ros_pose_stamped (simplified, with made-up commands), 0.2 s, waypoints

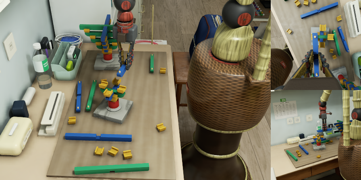R 495 43 243, 1 -1 -100, 94 -34 1, 17. Camera 493 1158 955, -3 -79 -61, -100 4 0
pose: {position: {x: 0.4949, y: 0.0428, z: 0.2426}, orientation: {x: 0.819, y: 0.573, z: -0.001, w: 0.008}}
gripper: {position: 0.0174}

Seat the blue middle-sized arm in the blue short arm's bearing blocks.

pose: {position: {x: 0.5308, y: 0.0770, z: 0.2376}, orientation: {x: 0.821, y: 0.571, z: 0.002, w: 0.006}}
gripper: {position: 0.0004}
